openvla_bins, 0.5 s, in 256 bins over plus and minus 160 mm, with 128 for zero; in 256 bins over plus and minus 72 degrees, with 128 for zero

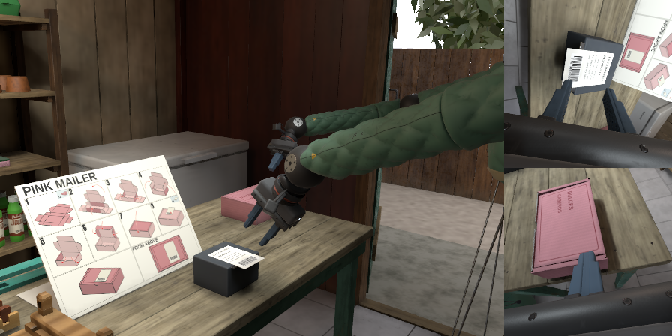R 77 -2 1759, -48 76 -45, -80 -16 58, 0. L 11 144 1052, -47 70 53, -64 -69 34, 44. Base. Camera 538, 2 -97 -23

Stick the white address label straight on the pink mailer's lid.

128 128 128 128 128 128 0 129 150 131 128 128 128 103 128 128 128
